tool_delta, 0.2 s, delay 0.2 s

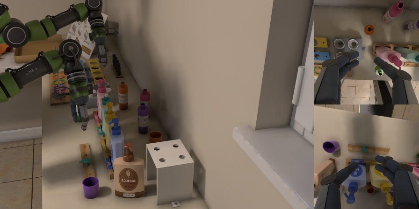R -255 625 1101, -3 100 6, -45 -7 89, 39, tips 0 -28 145, 12 28 146, -12 27 147. L -234 570 1546, 9 100 3, 21 1 -98, 35, tips 0 27 145, 12 -26 146, -12 -26 147. Base. Camera 812, 0 45 89, 100 0 0

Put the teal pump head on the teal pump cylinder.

R508494527501500508501t500500500i500500500m500500500 L500500500500500500501t500500499i500499500m500500500 B500500500
